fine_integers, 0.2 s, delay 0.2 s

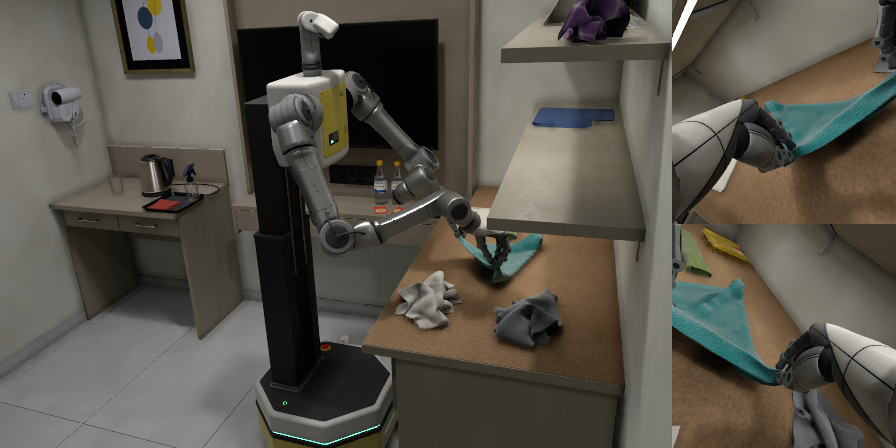R 660 -144 116, 9 6 -99, 80 59 11, 1, tips 19 51 133, 25 69 135, 6 67 136, -11 63 132. L 529 34 117, 8 4 -100, -84 -54 -9, 0, tips 18 -46 134, 28 -59 135, 7 -65 136, -11 -56 132. Base. Camera 884 -1787 887, -37 85 -36, 92 38 -7
65991,-14411,11550,13848,27584,1491,115,1862,5057,13318,2470,6866,13470,560,6719,13553,-1115,6291,13158,52934,3429,11713,-26898,14694,-699,0,1778,-4596,13413,2779,-5893,13513,729,-6452,13558,-1113,-5597,13177,0,0,0

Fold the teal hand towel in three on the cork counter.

63852,-13006,14639,14794,27039,1493,0,2162,7858,11817,2280,5350,12943,646,5639,13119,-1117,6281,13156,53022,6507,13916,-25843,16053,-929,0,2143,-7717,11769,2197,-4175,12741,635,-5343,13057,-1112,-5605,13177,-1,1,-1
